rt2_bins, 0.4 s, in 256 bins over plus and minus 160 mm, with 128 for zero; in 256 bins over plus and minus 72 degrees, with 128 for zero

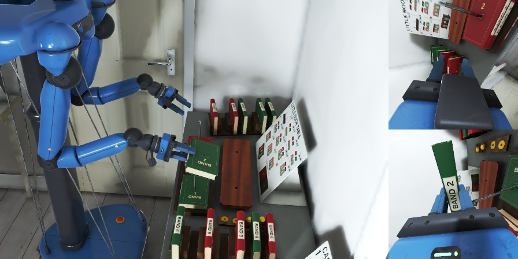R 496 -181 270, 96 -1 -27, -27 0 -96, 30. L 430 228 218, 81 0 -58, -58 0 -81, 43. Base. Camera 598 -1377 1209, -6 82 -57, 100 9 2

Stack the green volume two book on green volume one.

0 110 157 117 128 110 129 255 128 128 128 128 128 128 139 128 128 128
